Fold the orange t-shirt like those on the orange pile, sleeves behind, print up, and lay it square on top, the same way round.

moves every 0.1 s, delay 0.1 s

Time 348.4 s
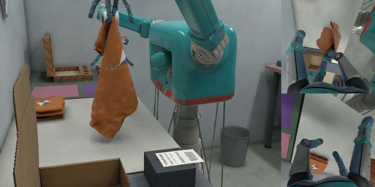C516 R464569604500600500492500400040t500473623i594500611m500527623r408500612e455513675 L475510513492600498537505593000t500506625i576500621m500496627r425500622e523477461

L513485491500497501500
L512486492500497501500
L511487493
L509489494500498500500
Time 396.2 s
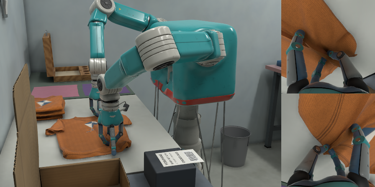C516 R453615566499600500402499481000t500496624i575500622m500508623r425500622e456505611 L474616497500600500598500519000t500505623i577500621m500492623r420500620e509526444

hold
Lr502500501
Lr502500501
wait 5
R500496499 L500498498
R499492499 L499493497
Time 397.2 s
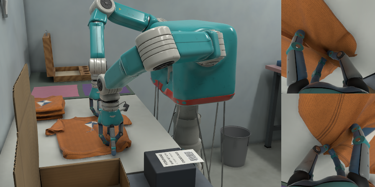C516 R453615566499600500402499481000t500496624i575500622m500508623r425500622e456505610 L474616497500600500598500520000t500505623i577500621m500492623r424500622e509526444

R498489498500499500500 L498489496
R498487497 L497485496
R497485496m500464466 L496483496
R496485496500499500500 L495483495
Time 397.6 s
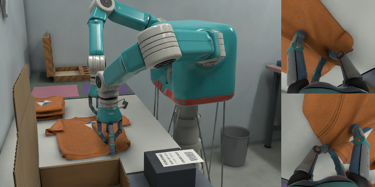C516 R452611565500600500402500480000t500496624i575500622m500508623r425500622e455503612 L473612495501600500598499520000t500505623i576500621m500492623r424500622e511524444

R496485496 L495482494500499500500
R495483494 L494481494500499501500
R494481493499500501500 L492481492499499502500
R492481492499499502500 L490480491499500502500
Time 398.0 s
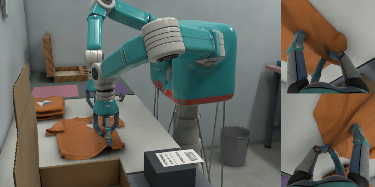C516 R450605563500600500402500480000t500496624i575500622m500508623r425500622e456501614 L470605493500600500598500521000t500505623i576500622m500492623r424500622e513520443

R491480491499499503500e505491498 L488479490499500502500e505488500
R490480490500500503500 L487479489499499503500
R488479488500499503500 L486479488499499503500
R487479488499499503500 L484479487499500503500
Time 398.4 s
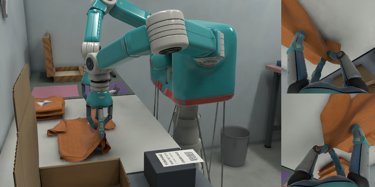C516 R445596559496600499402496479000t500496624i575500622m500508623r425500622e457497615 L465596488496600499598504521000t500505623i576500622m500492623r424500622e515516442

R486480488499500503500 L484480487500500503500
R486481488499500503500 L484481487500499503500
R487482489499499503500 L484482488499499503500
R487483490499499503500 L484482489498500503500
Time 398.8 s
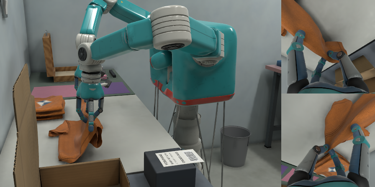C516 R439588554492600498403492478000t500496624i575500622m500508623r425500622e458496614 L457588482492600498597508522000t500505623i576500622m500492623r424500622e517513442

R487485490499499504500 L484484490499500504500
R487486490499500505500e505496493 L485485490499499504500
R488486491499500505500 L486486490499499504500
R488487492499499505500 L486487491499500505500
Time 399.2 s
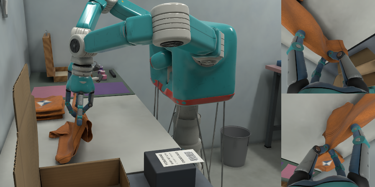C516 R433581549486599496404486477000t500496624i575500622m500508623r425500622e459495612 L450582478487599497596514523000t500505623i576500622m500492623r424500622e517511442

R489489492499499504500 L487488492499500505500
R489489492499499504500 L488489492499499504500
R490490493499500503500 L489490492499499503500
R491492494499500503500 L490492493499500503500
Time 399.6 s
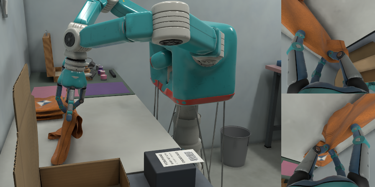C516 R427577546480598495405480476000t500496624i575500622m500508623r425500622e460495610 L443577474481598495595520523000t500505623i576500622m500492623r424500622e517511443

R492493495500500503500 L491493494499500503500
R494494496500499503500 L492494495499499503500
R497496498 L496495498
L499497500
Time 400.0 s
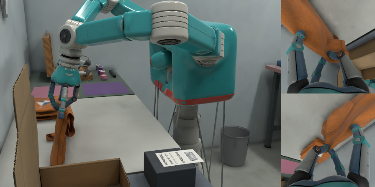C516 R423574543476597494406476476000t500496624i575500622m500508623r425500622e461495609 L439574471477597494594524524000t500505623i576500622m500492623r424500622e516511443

R500498500
hold
hold
hold
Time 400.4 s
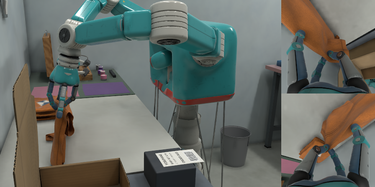C516 R423574543476597494406475476000t500496624i575500622m500508623r425500622e461495609 L438574471476597494594525524000t500505623i576500622m500492623r424500622e516510444

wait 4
R501497500 L501495500
R501496500 L501492500
R501494500 L500489500e501493502
R501493500 L500488500
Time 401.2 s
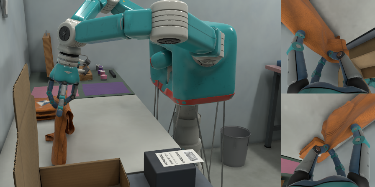C516 R423573543476597494406475476000t500496624i575500622m500508623r425500622e461495609 L438572471476597494594525524000t500505623i576500622m500492623r424500622e516510444

R500493500 L500487500
R500493500 L501487500
R501493500 L500486500
R501493501 L500487500
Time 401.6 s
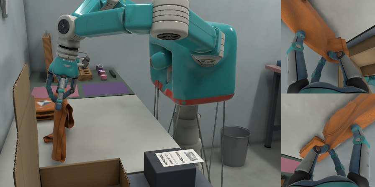C516 R423570543476597494406475476000t500496624i575500622m500508623r425500622e461495609 L438567471476597494594525524000t500505623i576500622m500492623r424500622e516507444

R500494501 L500489500
R500495500 L500491500
L501494501
hold
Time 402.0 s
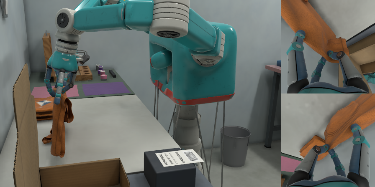C516 R422569543476597494406475476000t500496624i575500622m500508623r425500622e461494610 L437563471476597494594525524000t500505623i576500622m500492623r424500622e517506445

hold
hold
hold
hold
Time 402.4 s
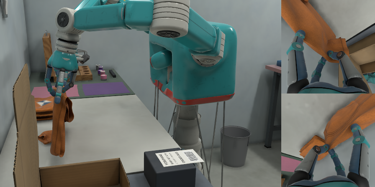C516 R422569543476597494406475476000t500496624i575500622m500508623r425500622e461494610 L438563471476597494594525524000t500505623i576500622m500492623r424500622e517506445

hold
hold
hold
hold
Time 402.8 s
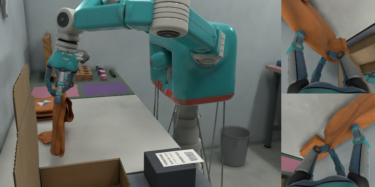C516 R422569543476597494406475476000t500496624i575500622m500508623r425500622e461494609 L438563471476597494594525524000t500505623i576500622m500492623r424500622e517506445

hold
R501499495e504500494 L501499495
R501499490 L501499489
R501498487500500501500 L501499486500500501500
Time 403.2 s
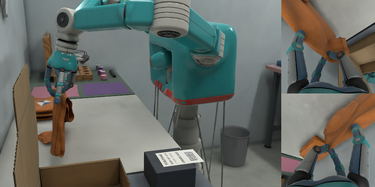C516 R422569541476597494406475476000t500496624i575500622m500508623r425500622e462494608 L437563469476597494594525524000t500505623i576500622m500492623r424500622e517506445

R501498487 L501500487
R502498488499500501500 L502501488
R502499489 L503501488500500501500
R502499490500500501500 L503502490
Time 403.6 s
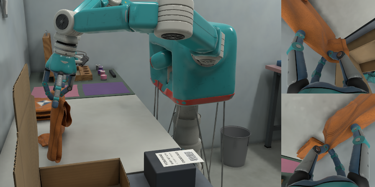C516 R423569536475597493406474476000t500496624i575500622m500508623r425500622e463496604 L438564463475597494594525524000t500505623i576500622m500492623r424500622e519507443

R502499491500500501500 L503503492499500501500
R501499493500500501500 L502504493499500501500
R501499496500500501500 L502504496
R503501500499500501500e497502503 L503505500500500501500
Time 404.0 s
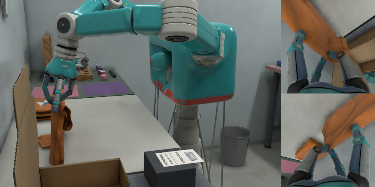C516 R423569532474596494407473476000t500496624i575500622m500508623r425500622e464499600 L438566460474596493593527523000t500505623i576500622m500492623r424500622e521508441

R503503504499500501500e495501506 L505507504
R504507507500500501500e496500506 L507511507500500501500
R506511508500500501500 L508513509
R508514510 L511515511500500501500
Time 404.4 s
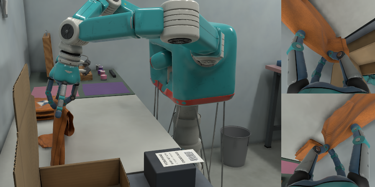C516 R424572534472596493407472476000t500496624i575500622m500508623r425500622e463499602 L440571462473596493593528523000t500505623i576500622m500492623r424500622e522510440

R508515512 L512516513
R509515512500500501500 L512516513e502500499
R509515512 L512515512499500501500
R511515513 L512514513
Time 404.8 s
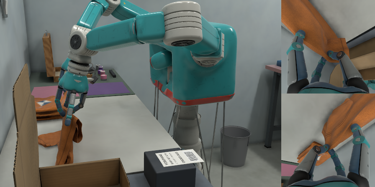C516 R427579539471596493407471477000t500496624i575500622m500508623r425500622e462498605 L445578467472596493593529524000t500505623i576500622m500492623r424500622e523511439

R513514514 L512515513
R514514514 L512515513
R515514515 L513516514
R516514515e503493501 L513515514
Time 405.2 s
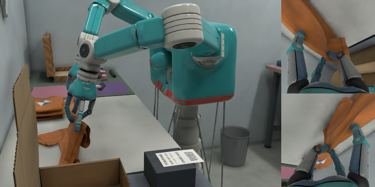C516 R433586544471595493407470476000t500496624i575500622m500508623r425500622e461496607 L450585473471596492593530524000t500505623i576500622m500492623r424500622e524512439

R515513514e504494499 L512513513
R510508509e502497499 L508508508
hold
hold
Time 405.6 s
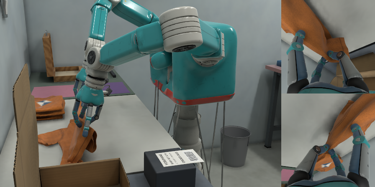C516 R437591549471595493408470476000t500496624i575500622m500508623r425500622e463494607 L454591477471596492593530524000t500505623i576500622m500492623r424500622e523514439

hold
hold
hold
hold
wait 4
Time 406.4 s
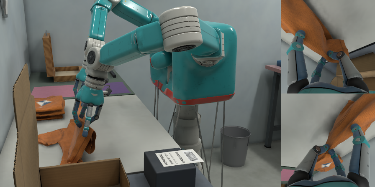C516 R437591549471595493407470476000t500496624i575500622m500508623r425500622e463494607 L454591477471596493593530524000t500505623i576500622m500492623r424500622e523514439

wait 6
R506505506 L506505506
R512511511 L511512511
R515513513500500500500 L512515512
R515513513 L512514512
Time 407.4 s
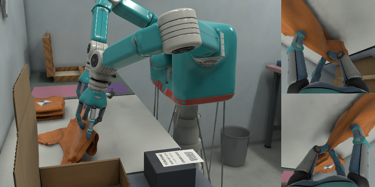C516 R440594551471595493407470476000t500496624i575500622m500508623r425500622e463493607 L456593479471596492593530524000t500505623i576500622m500492623r424500622e522515439

R515513512 L512513512
R515512512e507497492 L512512511
R515511511e507497492 L513511510
R515509510e506499492 L514510509
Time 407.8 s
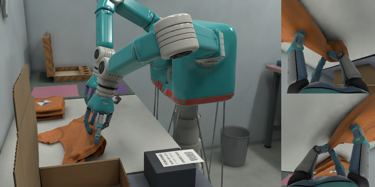C516 R447601557471595493408470476000t500496624i575500622m500508623r425500622e465492604 L462601485471596492593529524000t500505623i576500622m500492623r424500622e520518439

R515508510500500499500e506499493 L514510509
R515508510e505500493 L514509508500501499500
R515508509e499504498 L514508508
R515506508e493507503 L514507508
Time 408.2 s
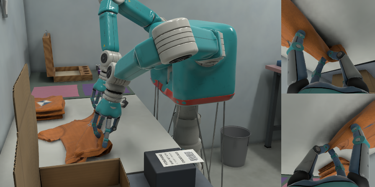C516 R453605561472596493407471476000t500496624i575500622m500508623r425500622e468492601 L468605488472596493593529523000t500505623i576500622m500492623r424500622e520521439

R514506508501500499500 L514507508
R513505507 L514506507
R514505506 L514505507501500499500
R514504507 L513504506
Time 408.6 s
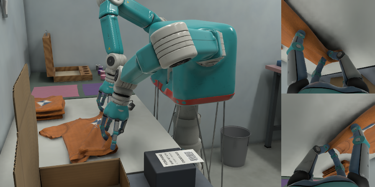C516 R459609564472596493407472476000t500496624i575500622m500508623r425500622e466494602 L474609491472596493593528523000t500505623i576500622m500492623r424500622e519523439

R512503507 L512504506
R511503506500500499500e494505504 L511504506
R511503505e492508505 L511503506
R509502504e493508504 L510502505
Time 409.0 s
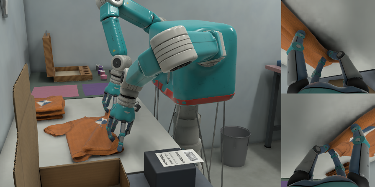C516 R464611566473596493407472476000t500496624i575500622m500508623r425500622e465496602 L479611494473596494593528523000t500505623i576500622m500492623r424500622e519526438

R505500502
R502499501
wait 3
Rt500525479i502500499m500467471r498500499 Lt500477482i502500499m500533471r499500499
Rt500508491i510500495m500484487r490500495 Lt500493492i509500495m500516487r491500495
Rt500487499i513500493m500507498r488500494 Lt500514499i514500492m500491498r486500492
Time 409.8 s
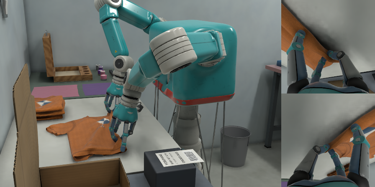C516 R466611567473596493407472476000t500496624i575500622m500508623r424500622e463497603 L481611495473596494593528523000t500505623i576500622m500492623r424500622e519527438

Rt500483500i516500490m500516501r485500491 Lt500520500i516500490m500482500r485500491
Rt500480500i513500491m500520502r490500493 Lt500523502i514500490m500478502r488500491
Rt500487501m500515503 Lt500513502i508500494m500484503r492500493
Rt500495500i505500496m500506501r496500496 Lt500504501m500493501r495500495
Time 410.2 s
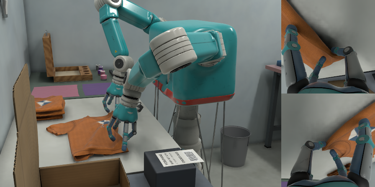C516 R466611567473596493407472476025t500480623i591500613m500519622r410500614e463497603 L481611495473596494593528523031t500523622i592500612m500479622r409500613e519526438

Rr497500497 Li502500498m500499500
Rt500501500m500499500r497500497 Li501500499
Rt500501500 Lm500501500r499500500
Lr500500501
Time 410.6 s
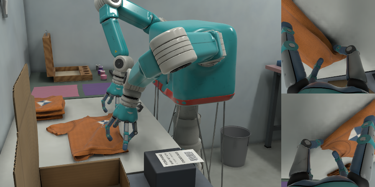C516 R466611567473596493407472476036t500475623i596500609m500525623r408500612e463497603 L481611495473596494593528523041t500527624i596500609m500473623r404500608e519526438

Lr500500501
hold
hold
Lr499500499
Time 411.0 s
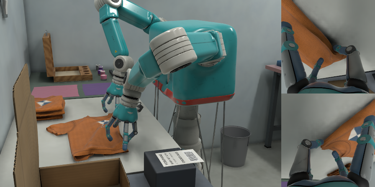C516 R466611567473596493407472476035t500476623i596500609m500524623r408500612e463497603 L481611495473596494593528523041t500527624i596500608m500473623r405500610e519526438

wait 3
R502497501 L502497501
R503493501 L504493502500500499500
R504488501500500499500 L504489502
R504486501500500498500 L504486501500500498500
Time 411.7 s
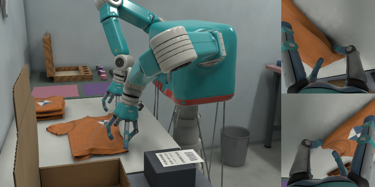C516 R466610567473596493407473476035t500476623i596500609m500524623r408500612e464496603 L482610495474596493594527523041t500527624i596500608m500473623r405500610e519526438

R503485501501500498500 L503484500501500497500
R501484500501500497500 L501483500501499497500
R499483499501500496500 L499483498501500497500e504485501
R496483499501500496500 L497483497501500496500
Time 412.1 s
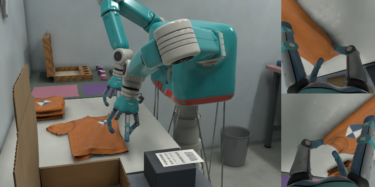C516 R467603567478597494406477476035t500476623i596500609m500524623r408500612e465491606 L482603495478597494594523524041t500527624i596500608m500473623r405500610e521521438

R494484498501500496500 L495484496501500496500
R492486498501500497500 L494486495501500496500
R491488498501500497500 L493487494501500497500
R492489498500500497500 L493489494501500498500
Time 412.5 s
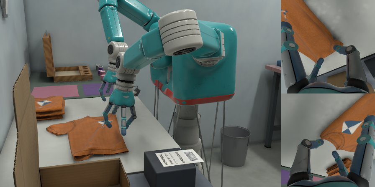C516 R464597567483598496405483476035t500476623i596500609m500524623r408500612e464488612 L480597493484599496596517524041t500527624i596500608m500473623r405500610e523516438

R494492498500500498500 L495492496500500498500
hold
L500498500500500500500
hold
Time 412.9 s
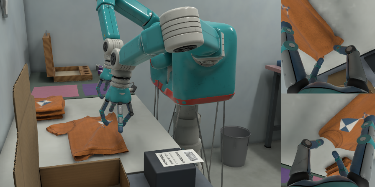C516 R462595566486599496404485476035t500476623i596500609m500524623r408500612e462489616 L478595492486599496596514524041t500527624i596500608m500473623r405500610e523514438

L501499500
R498499499 L498499499
R493499497500500499500 L492499495500500499500
R489499495 L487499493500500498500
